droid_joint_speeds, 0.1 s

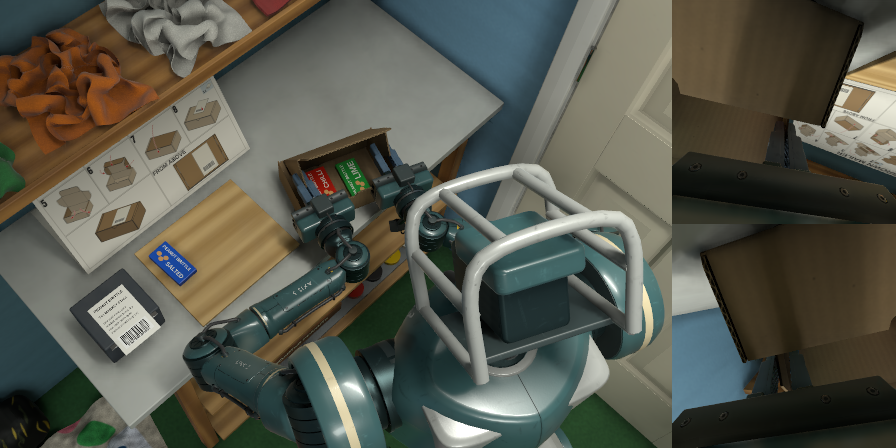R joints 30 31 -66 106 -47 -62 89, 548 -106 100, 100 2 -5, -2 100 3, 15. L joints 42 24 -80 104 -40 -81 93, 540 68 104, 99 9 -8, -9 100 -4, 2. Torso joints 340. Base. Camera -180 341 1360, 42 -21 -88, -39 -92 3

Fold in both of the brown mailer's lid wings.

[0.00, -0.01, 0.00, -0.02, -0.04, 0.01, 0.03, 0.86, 0.00, 0.00, 0.00, 0.00, 0.00, 0.00, 0.00, 1.00, 0.000, 0.000, 0.000, 0.00]
